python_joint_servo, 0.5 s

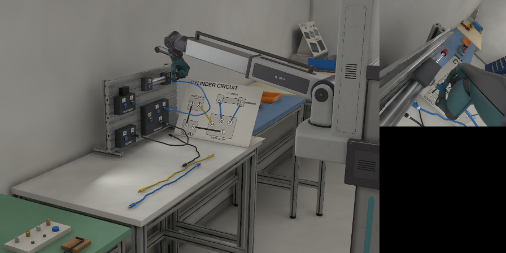R joints 8 101 311 -26 -94 78, 844 -177 276, 3 18 -98, 2 -98 -17, 0, tips 18 38 103, 19 58 105, 7 32 69, -8 29 63, -17 31 56. Torso joints 697. Base. Camera -457 2199 809, 44 -86 -27, -89 -46 0
arm.servo_j([0.133, 1.755, 0.311, -0.459, -1.636, 1.369])
arm.gripper.move(0.000)
arm.move_thumb(0.018, 0.038, 0.103)
arm.move_index(0.019, 0.058, 0.105)
arm.move_middle(0.007, 0.032, 0.069)
arm.move_ring(-0.008, 0.029, 0.063)
arm.move_little(-0.017, 0.031, 0.056)
torso.move(0.697)
base.move(0.000, 0.000, 0.000)

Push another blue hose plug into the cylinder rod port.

arm.servo_j([0.133, 1.754, 0.313, -0.459, -1.635, 1.370])
arm.move_thumb(0.018, 0.047, 0.095)
arm.move_index(0.021, 0.048, 0.099)
arm.move_middle(0.007, 0.032, 0.070)
arm.move_ring(-0.009, 0.029, 0.063)
arm.move_little(-0.017, 0.031, 0.057)
